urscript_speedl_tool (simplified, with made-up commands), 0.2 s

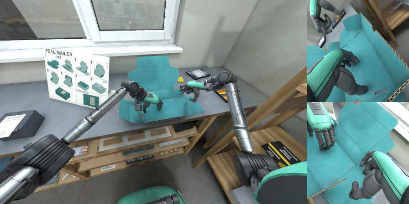R 205 402 441, -17 98 1, -63 -12 77, 29, tips 17 17 107, 16 77 107, 6 44 75, -10 40 66, -21 39 60. L 8 464 392, -2 99 11, -96 1 -27, 68, tips 14 -4 124, 20 -86 126, 4 -88 125, -12 -90 122, -28 -90 109. Base. Head -12 36. Camera 1261, 2 71 70, 100 -3 0

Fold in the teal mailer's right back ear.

right: speedl(in_tool([-0.198, 0.052, -0.013, 0.10, 0.22, 0.43]), a=5)
right: rq_move(178)
right: set_thumb([0.000, 0.000, 0.000])
right: set_index([0.000, 0.000, 0.000])
right: set_middle([0.000, 0.000, 0.000])
right: set_ring([0.000, 0.000, 0.000])
right: set_little([0.000, 0.000, 0.000])
left: speedl(in_tool([0.000, 0.000, 0.000, 0.00, 0.00, 0.00]), a=5)
left: rq_move(78)
left: set_thumb([0.000, 0.000, 0.000])
left: set_index([0.000, 0.000, 0.000])
left: set_middle([0.000, 0.000, 0.000])
left: set_ring([0.000, 0.000, 0.000])
left: set_little([0.000, 0.000, 0.000])
set_base([0.000, 0.000, 0.00])
set_head([0.00, 0.00])
